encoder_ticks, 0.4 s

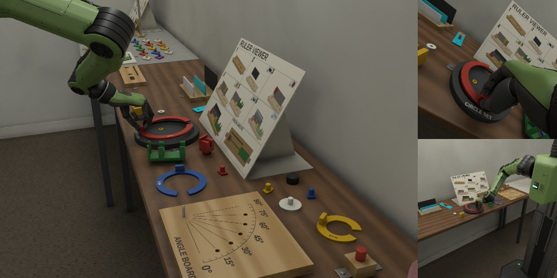R joints -47 66 120 -86 127, 241 -516 46, 4 -23 -97, 16 -96 23, 5, tips 16 36 124, 23 57 125, 7 56 125, -9 36 64. Torso joints 742. Base. Camera -973 -576 548, 90 -11 -42, -13 -99 -2
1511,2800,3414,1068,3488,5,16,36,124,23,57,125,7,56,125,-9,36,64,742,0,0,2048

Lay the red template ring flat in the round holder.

1524,2781,3398,1082,3468,0,17,48,120,22,49,122,6,49,121,-9,36,64,742,0,0,2048
